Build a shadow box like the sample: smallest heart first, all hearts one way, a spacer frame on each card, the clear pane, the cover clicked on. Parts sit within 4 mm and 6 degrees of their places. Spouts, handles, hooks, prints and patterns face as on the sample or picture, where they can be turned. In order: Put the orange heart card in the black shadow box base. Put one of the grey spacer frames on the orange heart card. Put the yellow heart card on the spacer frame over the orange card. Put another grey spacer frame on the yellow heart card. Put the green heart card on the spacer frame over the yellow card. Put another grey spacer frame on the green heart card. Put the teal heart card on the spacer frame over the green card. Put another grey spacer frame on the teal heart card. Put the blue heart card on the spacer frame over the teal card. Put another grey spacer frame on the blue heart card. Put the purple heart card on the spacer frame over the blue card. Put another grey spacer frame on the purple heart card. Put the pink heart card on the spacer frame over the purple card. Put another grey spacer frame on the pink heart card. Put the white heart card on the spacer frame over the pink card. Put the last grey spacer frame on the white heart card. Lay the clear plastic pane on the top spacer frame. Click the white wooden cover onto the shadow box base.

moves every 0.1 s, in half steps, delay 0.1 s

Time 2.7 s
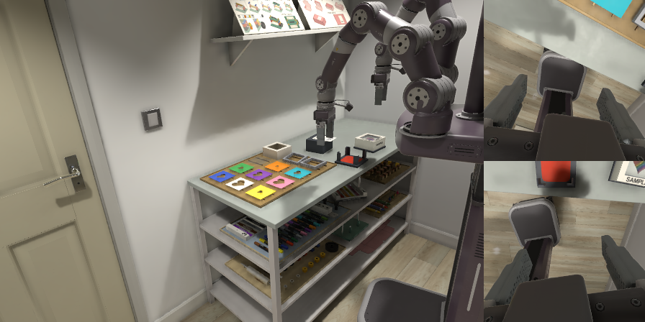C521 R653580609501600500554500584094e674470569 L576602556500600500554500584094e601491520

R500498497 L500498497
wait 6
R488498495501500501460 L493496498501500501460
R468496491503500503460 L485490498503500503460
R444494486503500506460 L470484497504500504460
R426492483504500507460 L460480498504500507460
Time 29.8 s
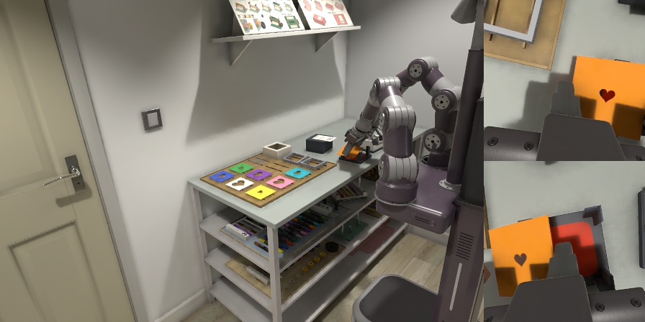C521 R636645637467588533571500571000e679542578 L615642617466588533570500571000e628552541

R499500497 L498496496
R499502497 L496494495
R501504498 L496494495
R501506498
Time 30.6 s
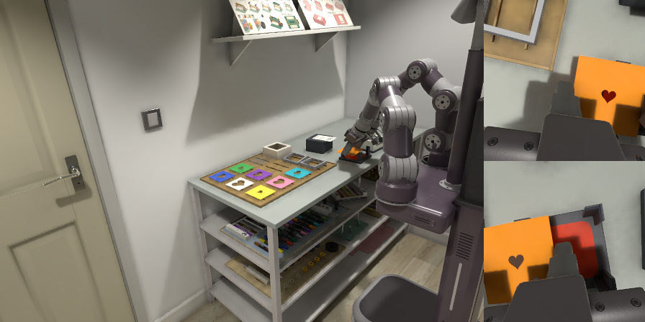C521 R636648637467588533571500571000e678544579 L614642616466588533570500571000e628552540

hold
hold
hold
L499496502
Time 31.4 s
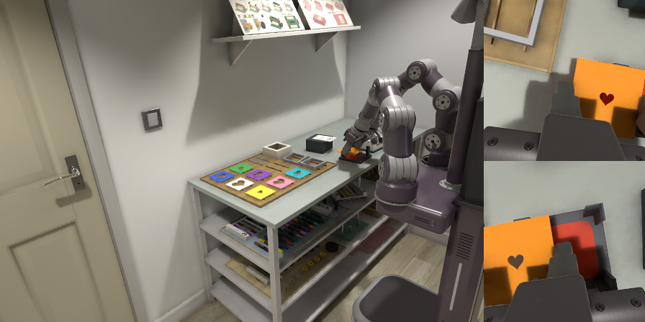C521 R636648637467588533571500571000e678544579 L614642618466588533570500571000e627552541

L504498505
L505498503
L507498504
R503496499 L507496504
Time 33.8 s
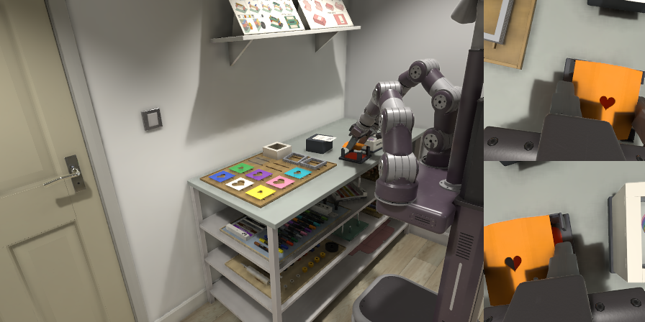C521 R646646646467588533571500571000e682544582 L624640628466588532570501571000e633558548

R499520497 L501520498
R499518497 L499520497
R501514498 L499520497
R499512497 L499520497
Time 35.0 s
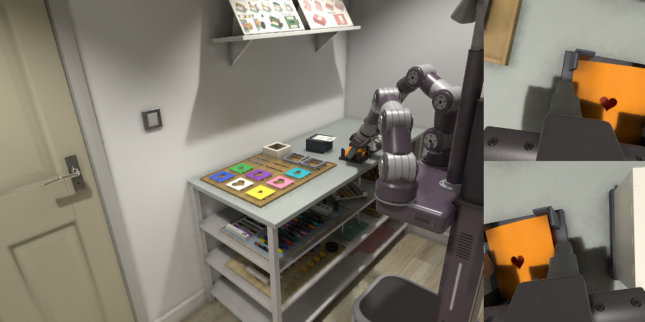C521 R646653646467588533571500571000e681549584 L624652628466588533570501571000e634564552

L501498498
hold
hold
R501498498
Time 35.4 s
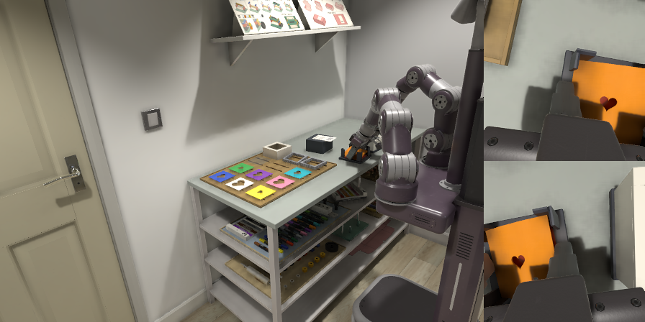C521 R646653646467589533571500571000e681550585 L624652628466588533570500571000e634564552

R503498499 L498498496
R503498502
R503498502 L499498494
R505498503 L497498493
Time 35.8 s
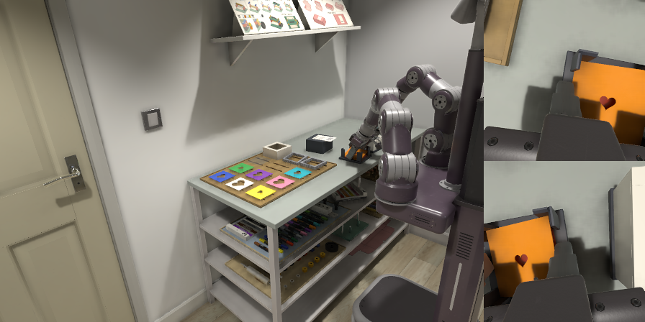C521 R647653646467589533571500571000e681550585 L624652628466588533570500571000e633564552

hold
hold
R501498498
hold
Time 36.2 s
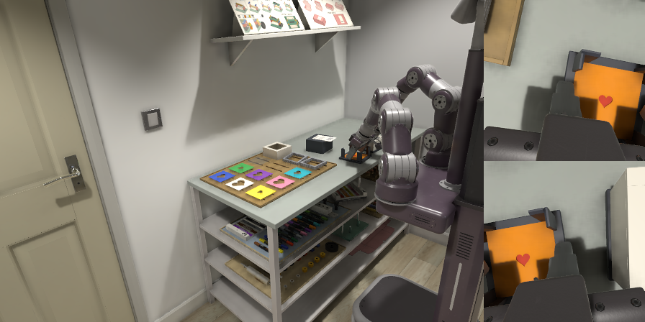C521 R647653647467589533571500571000e682550585 L624652628466588533570500571000e633564551

hold
hold
R505498503499500497500 L499484497
R510498506496500495500 L499468497
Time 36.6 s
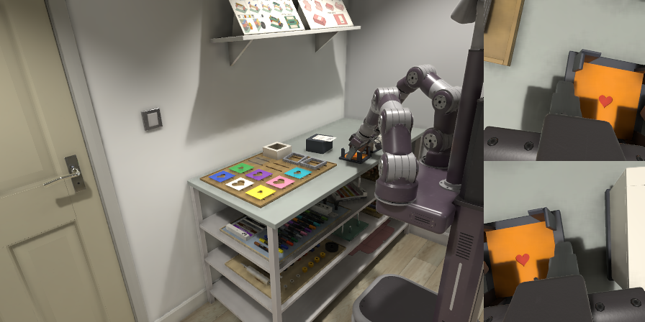C521 R647653647467589533571500571000e682550585 L624652628466588533570500571000e633564551

R512498507493500493500 L499446497
R512500507491500492500 L498432499
R510504504490500489500 L493436496
R506508502490502489500e486492534 L483456494e496488491
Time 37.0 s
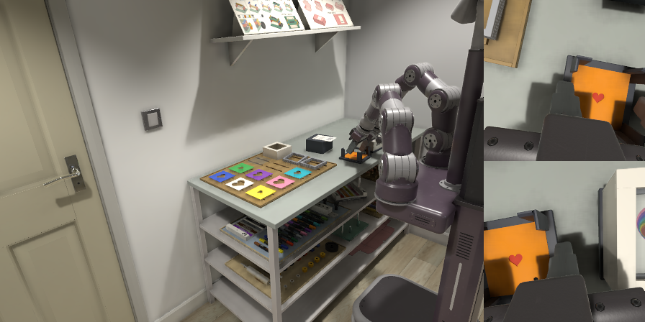C521 R650654649471591529571500571000e681548590 L624643628467588533570500571000e633559548

R503512502492502490500 L460480489500502500500
R502512501494500491500 L438496482
R499508497494500494500 L422504477498504499500
R499504494 L418506477498504499500
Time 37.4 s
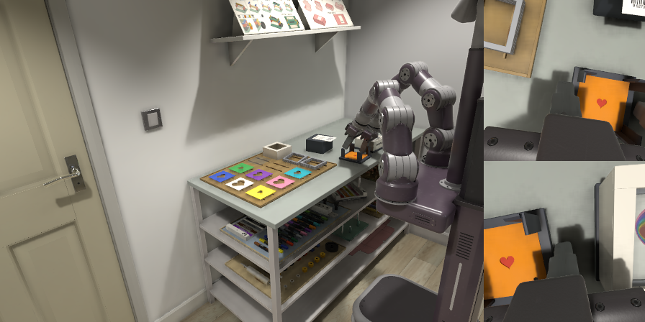C521 R651656650478595523571500570000e678547595 L616637626467588533571500570000e628555545

R495502490498500499500 L413508476
R488498485 L413508476500502500500
R481498481 L413508476498504499500
R480498480 L413508476498504499500
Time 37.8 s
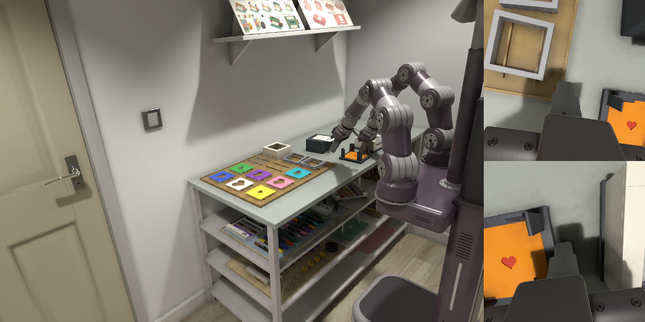C521 R649657649479595521571500570000e677547596 L599639621469589534573500568000e620553542

R479498477 L413506476
R481498478 L413506476500502500500
R481498478 L420506478500504500500
R481498478 L429506481
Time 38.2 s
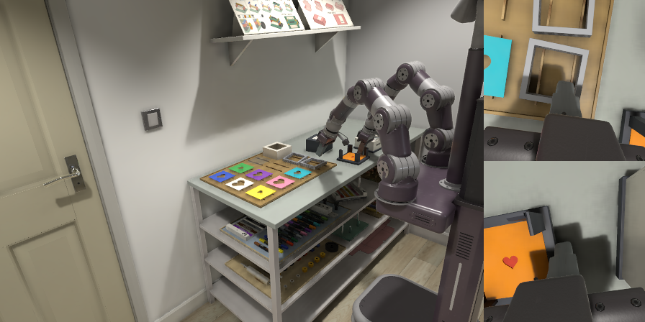C521 R645657645479595521571500570000e675547594 L581641617471589534575500566000e611552540

R484498480 L446504485499502502500
R488496485 L461502487
R496490495 L473502490
R502480501 L483500494500500500500
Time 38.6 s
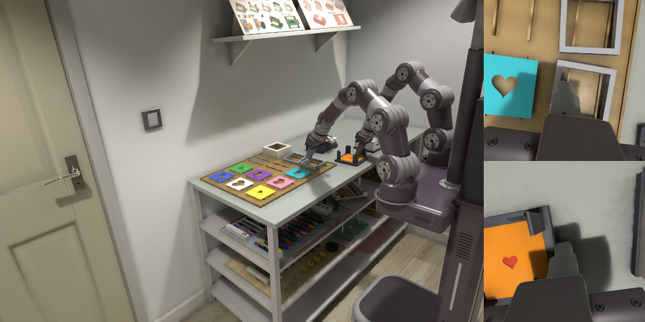C521 R642657641479595521571500570000e673546592 L569642614471590534576500565000e605553540

R504458500
R503438499 L498498499
R502432497 L499498497500500500500
R505438496500502500500
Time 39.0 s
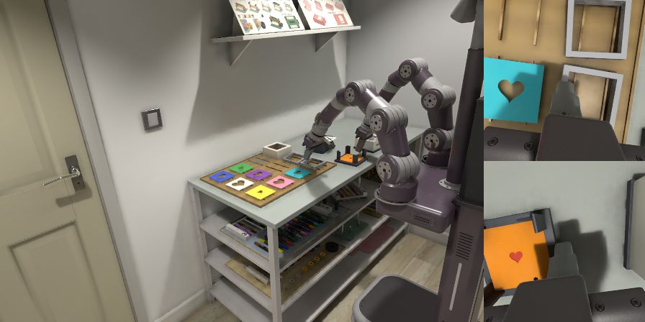C521 R642647642479595522571500570000e676540586 L566643613471590533576500565000e604553540

R520452491498506499500
R541466483496514495500 L501498498
R571476474493522493500
R594480467491530492500
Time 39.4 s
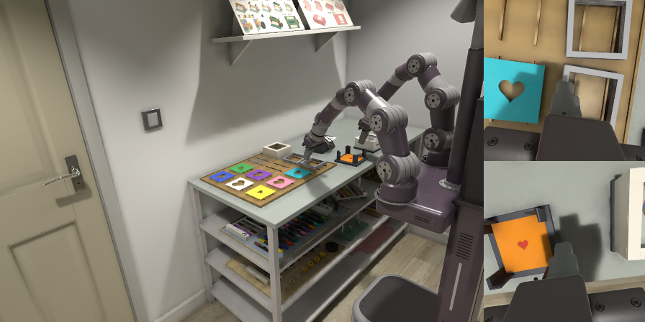C521 R648638640482596521576500565000e682536579 L566643613471590533576500565000e604553540

R604484462490534494500
R608488460490534494500
R607490458488534493500
R603490461488532493500
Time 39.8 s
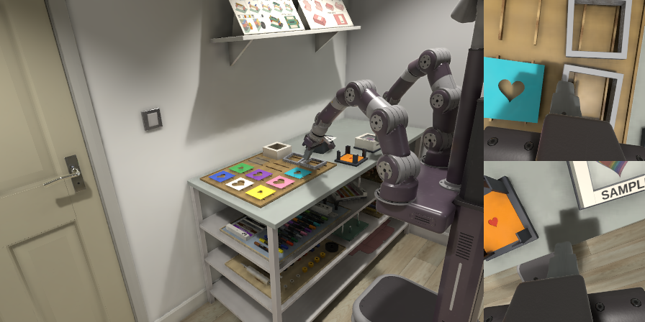C521 R667636633489598519587501549000e687533572 L566643613471590533576500565000e604553540

R593490464490530494500
R581492469490526494500
R563492476492520495500e507500493 Le497492505
R547496482495514497500
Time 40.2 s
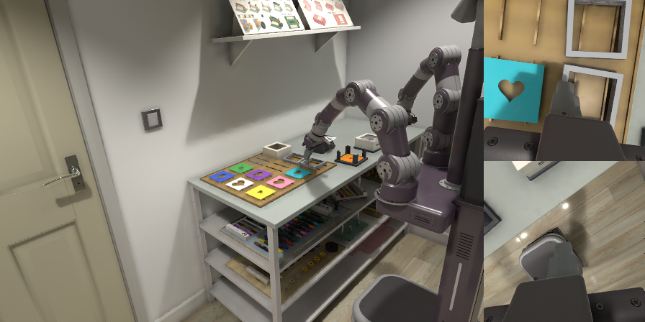C521 R687634625496599512596500528000e692531565 L566643613471590533576500565000e604553540

R532496487497510498500
R518498490
R509498494498502499500
hold
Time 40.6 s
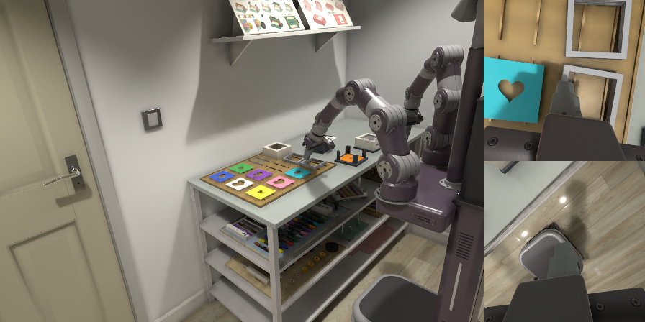C521 R693633623498599510598500522000e693531564 L566643613471590533576500565000e603552540

hold
hold
L499498497497500498520
L499500497496500495500
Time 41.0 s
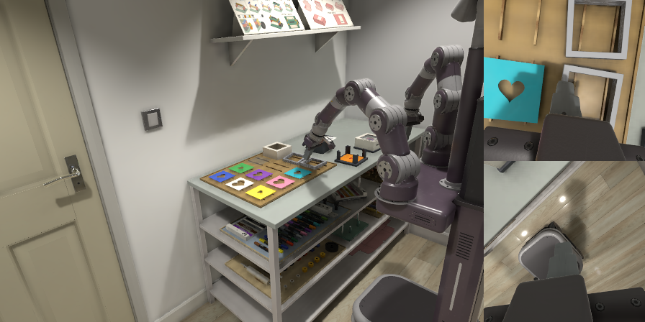C521 R693633623498600510598500522000e693531565 L566643613471590533576500565000e603552541

L499500497493500493500
L501500498491500492500
L501498498491500492500
L502500497493500493500
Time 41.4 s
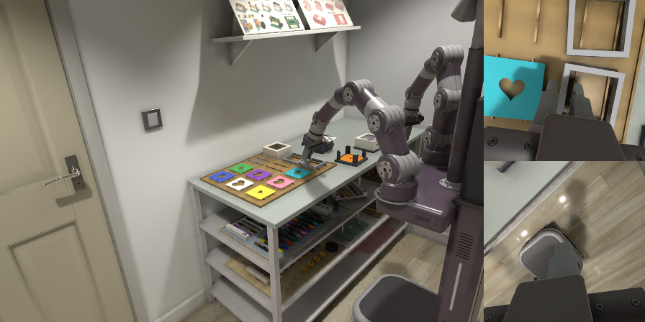C521 R693633623498600510598500522000e693531565 L566643613476593528576500565020e602553543

hold
L499498497498500499500
L499496497498500499500
hold
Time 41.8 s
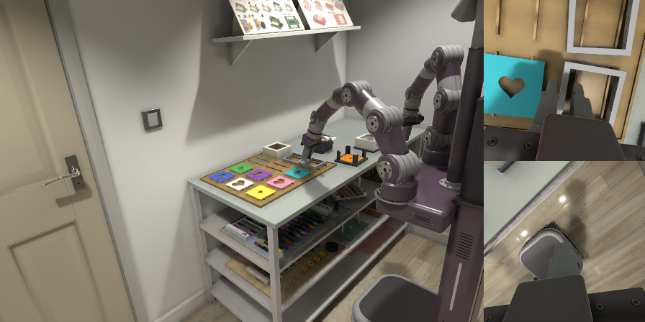C521 R693633623498600510598500522000e693531565 L566643613478594525576500565020e601554543

hold
hold
L501498498
hold
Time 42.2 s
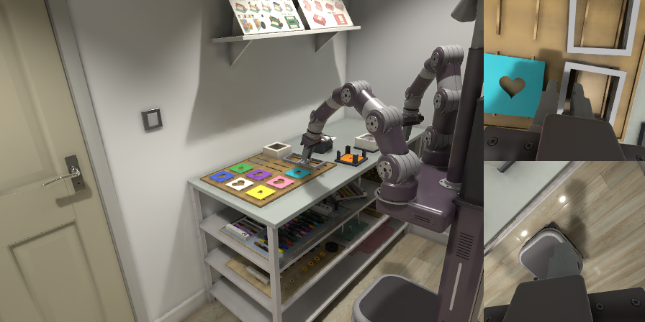C521 R693633623498600510598500522000e693531565 L566643613479595525576500565020e601554543

hold
L501506498
L502516497500498500500
L503522495
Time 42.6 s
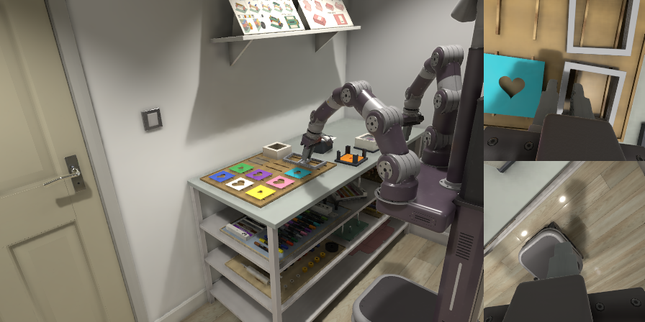C521 R693633623498600510598500522000e693531565 L566644613479595525576500565020e601554543

L502524497
L502520497
L499514497
L499506497
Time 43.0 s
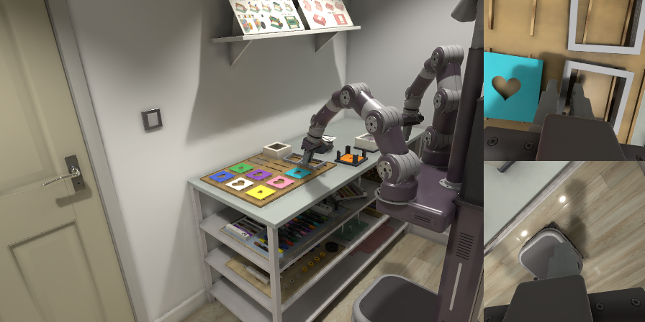C521 R693633623498600510598500522000e693531565 L567649613479595524576500565020e601556545

hold
hold
hold
L501498498503500499488
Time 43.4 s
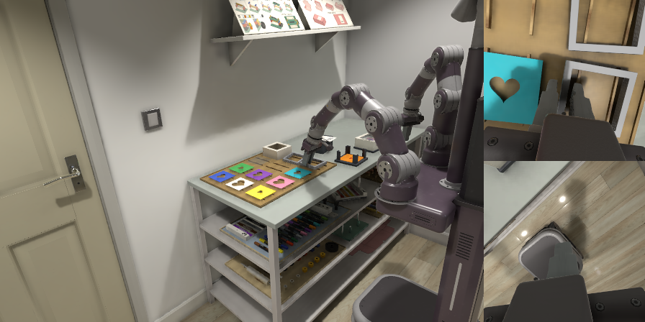C521 R693633623498600510598500522000e693531565 L567650613479595524576500565020e601557545

hold
L499498497500500500500
hold
hold
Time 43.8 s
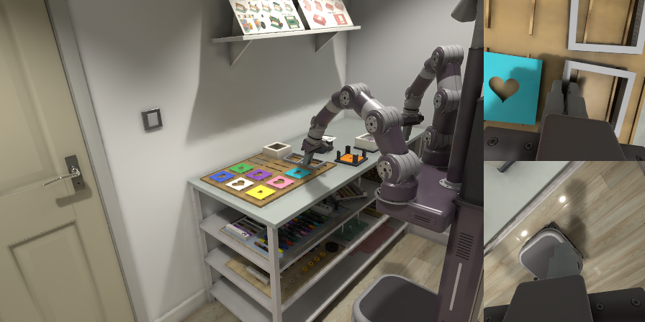C521 R693633623498600510598500522000e693531565 L567650613479595525576500565008e601557545

L501498498500500500497
L501496498500500500507
L499492497
L499486497
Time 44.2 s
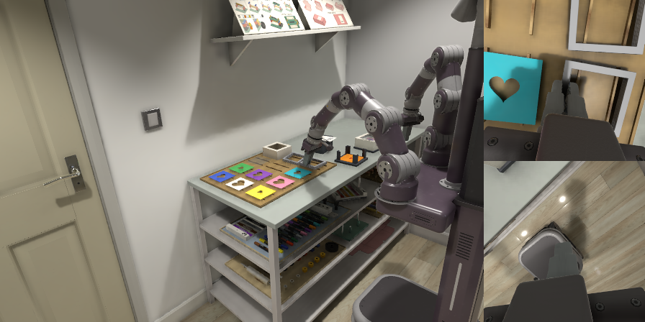C521 R693633623498600510598500522000e693531565 L567650613479595525576500565008e601557545

L499476497
L501472498
L501482498
L501492498
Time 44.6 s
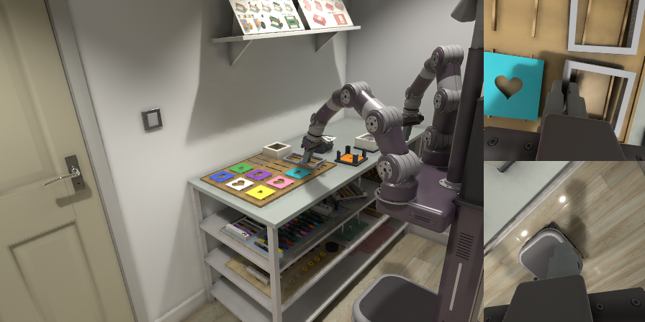C521 R693633623498600510598500522000e693531565 L567645613479595525576500565008e601555544

hold
hold
hold
hold
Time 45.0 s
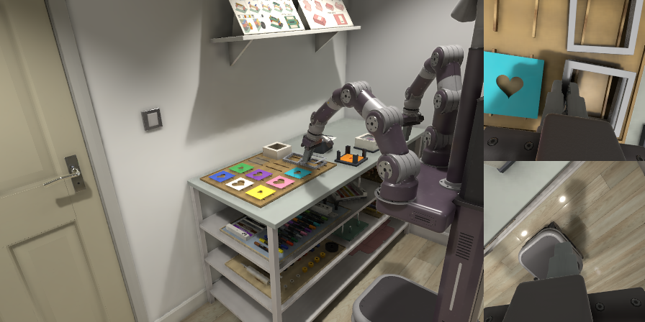C521 R693633623498600510598500522000e693531565 L567645613479595525576500565008e601555544

hold
L510494499
L526488500502498501500
L551478501
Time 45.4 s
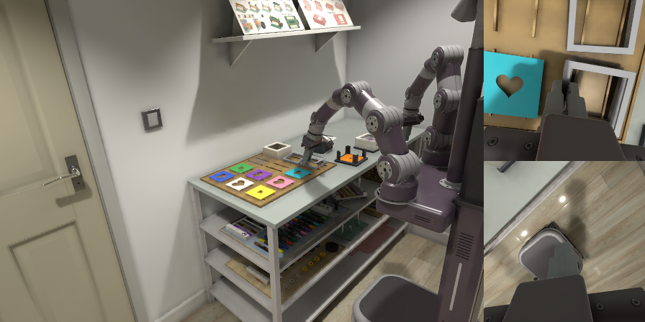C521 R693633623498600510598500522000e693531565 L568644613479595525576500565008e603554543

L573472501500498500500
L588470503498496499500
L594474505498496499500
L598480505498496499500
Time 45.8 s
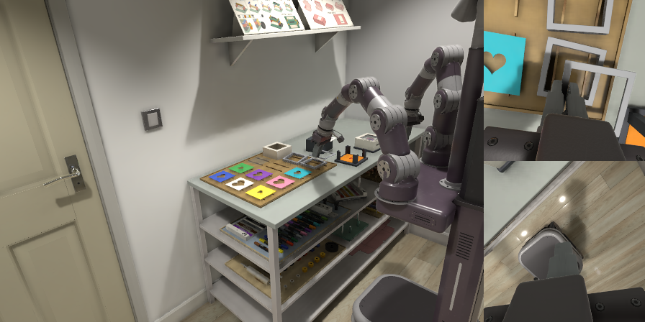C521 R693633623498600510598500522000e693531565 L581640614478594524574500567008e609551542

L597486504
L585492504501498498500
L570496502501498498500
L552498500
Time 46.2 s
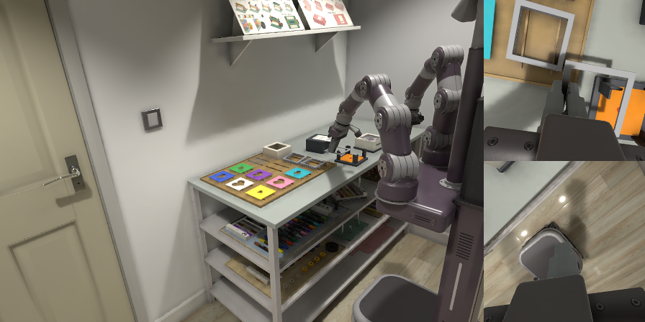C521 R693633623498600510598500522000e693531565 L600637615477594524573501569008e618549541

L538498500498498499500
L523498501
L516500501
hold
